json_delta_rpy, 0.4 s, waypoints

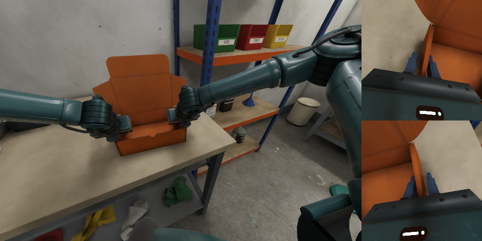R 540 -114 881, 61 4 -79, 6 -100 0, 26. L 524 121 885, 62 5 -78, 7 -100 0, 26. Base. Camera 114 -20 1214, 78 -19 -60, -24 -97 0

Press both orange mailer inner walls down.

{"right": {"position": {"x": 0.0, "y": 0.0, "z": -1.0}, "grip": 0.10}, "left": {"position": {"x": -0.2, "y": 0.0, "z": -0.8}, "grip": 0.10}}
